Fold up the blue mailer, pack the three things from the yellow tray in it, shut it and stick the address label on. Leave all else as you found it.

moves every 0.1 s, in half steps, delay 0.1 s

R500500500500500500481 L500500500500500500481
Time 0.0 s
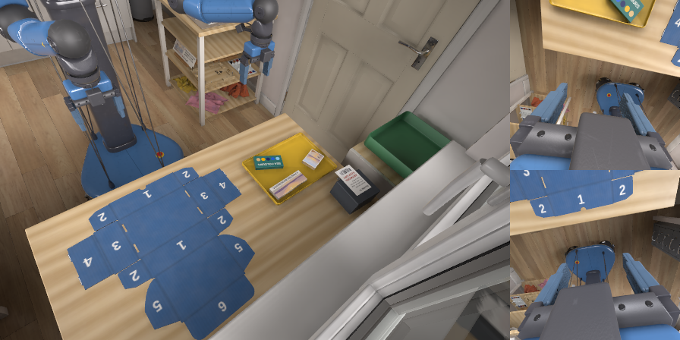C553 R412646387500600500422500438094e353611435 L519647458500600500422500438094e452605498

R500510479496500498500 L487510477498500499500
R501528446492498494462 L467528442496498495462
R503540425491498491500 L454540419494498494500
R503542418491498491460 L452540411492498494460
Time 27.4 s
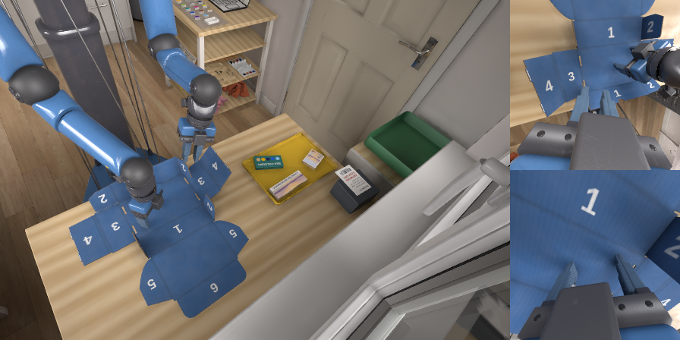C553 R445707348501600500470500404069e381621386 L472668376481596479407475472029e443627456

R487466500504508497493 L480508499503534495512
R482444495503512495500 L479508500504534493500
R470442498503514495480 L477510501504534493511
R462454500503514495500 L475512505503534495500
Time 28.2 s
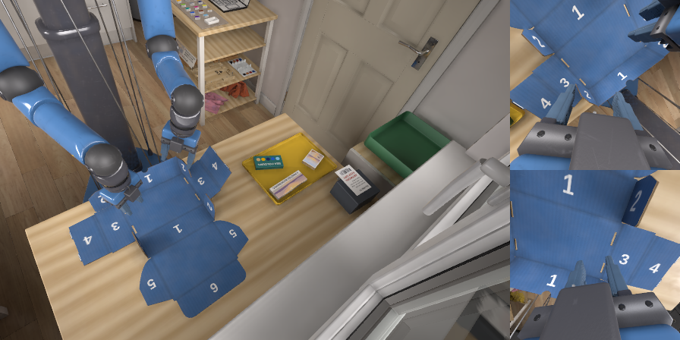C553 R432692347507600504453507412031e366626392 L461673377482598494404484523073e442627453

R456480497503516495487 L464524513501534494507
R453480503503516495500 L463524514503534495500
R452480504505516496494 L462526512503534495507
R448484509506518494500 L465528511503534495500
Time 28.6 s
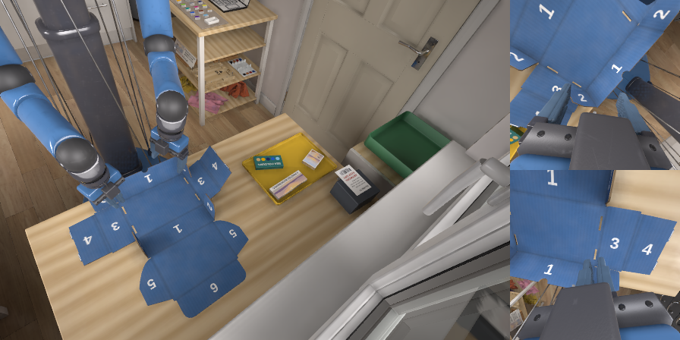C553 R422687347512599506444512418005e358628397 L454678379486599500413488547088e440628455

R444490516506518494495 L468532510503534495504
R442496524506518494500 L474544507501534494500
R444502529504518493500 L482558504501532494500
R447506536503518495500 L492576498503532495500
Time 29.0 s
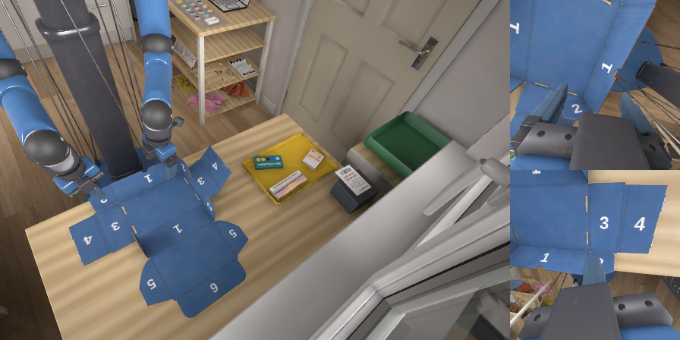C553 R410685351518598508433518428000e349629405 L447687381491600504428491568093e438628457

R449510536505518496500 L502588492502530496500
R449514536506516494500 L506572494501518498500
R453518534506516494500 L503548499500506500486
R465532524504512497500 L500528500498500499500
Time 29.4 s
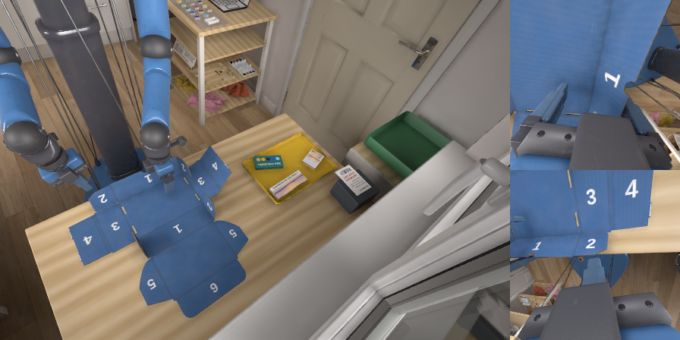C553 R398688359524597509426524438000e340628418 L447704380495600508440491580093e438627453

R480550512501508498500 L500518500498498499472
R494560499 L505512496
R503560490 L507514490502500501460
R506536489 L509516491
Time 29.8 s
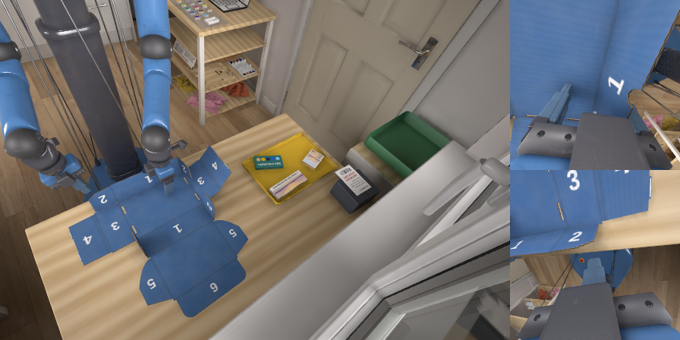C553 R395699361526596508423526442000e338626423 L448706379496600506440493580072e438627451

R507510490 L507516495
R529490470500500500500 L505518498
R553480447 L508520493
R555486439
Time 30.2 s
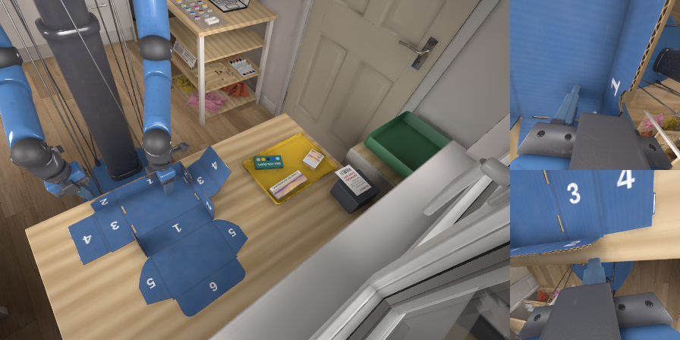C553 R399700356526596508423526442000e341627418 L449707377496600506440493580051e439626449

R551498441
R556502457
R565498476
R567496493
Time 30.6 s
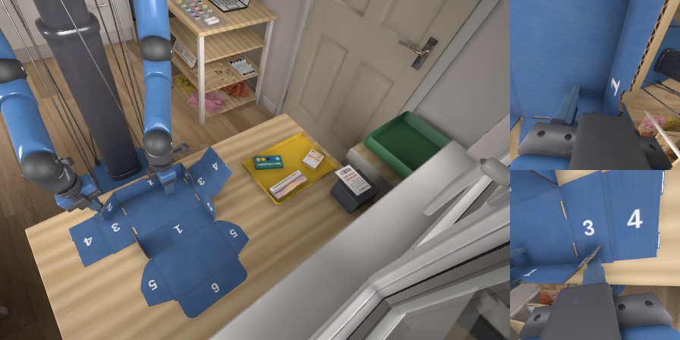C553 R411699346525596509423526442000e349629405 L450707376496600505440493580051e439626448

R566496499
R563496492
R555498490
R542506515
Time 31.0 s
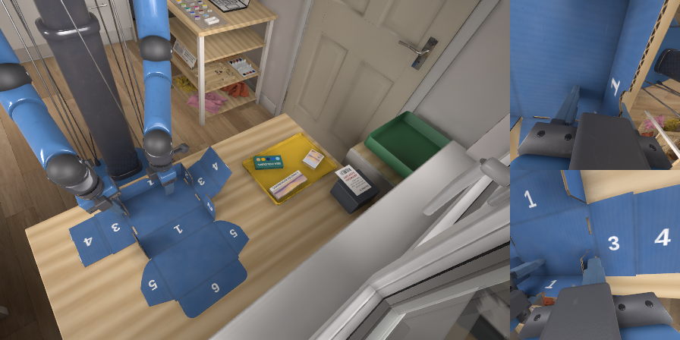C553 R425698345525596508423525442000e355628398 L450707376496600505440494580051e439626448

R526514545
R506518562
R492522562
R491518538
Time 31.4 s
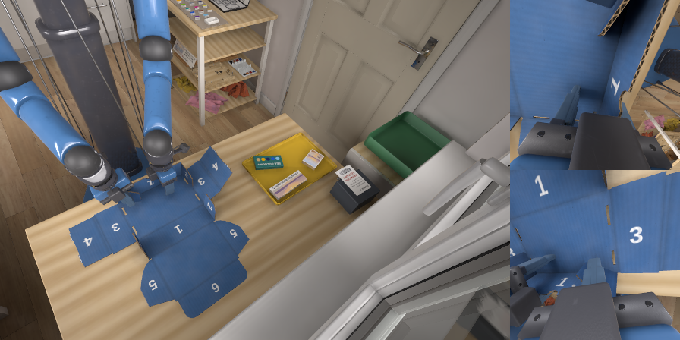C553 R428700356526596508423526442000e355629400 L450707376496600505440494580051e439626448

hold
hold
R498506504
hold
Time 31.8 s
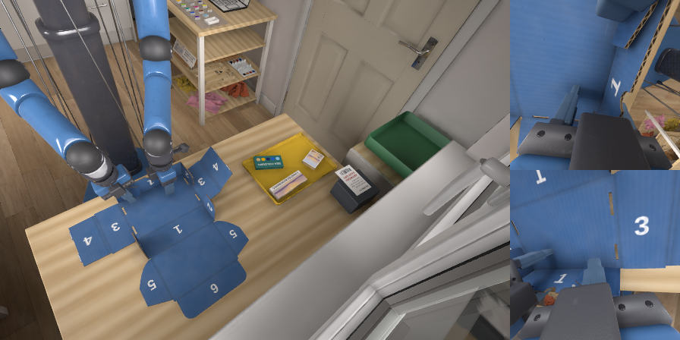C553 R428701358526596508423526442000e352629402 L450707376496600505440494580053e439626448

R500504496
R506498463
R509484432
R500456441499500502500
